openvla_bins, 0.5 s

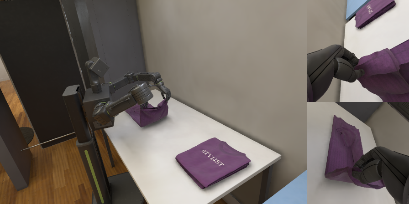R -85 46 1440, 13 89 43, 5 -44 90, 0, tips 14 37 103, 18 50 105, 4 49 104, -11 45 102, -23 46 92. L 98 -18 1526, 12 90 42, -73 -21 65, 2, tips 14 -35 103, 18 -50 106, 3 -49 105, -11 -44 102, -23 -45 92. Base. Camera 804, -12 -91 -41

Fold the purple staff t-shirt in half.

109 96 145 122 121 125 0 128 128 128 128 128 128 128 128 128 128 128 128 128 128 128 109 96 144 127 139 131 0 128 128 128 128 128 128 128 128 128 128 128 128 128 128 128 128 128 128
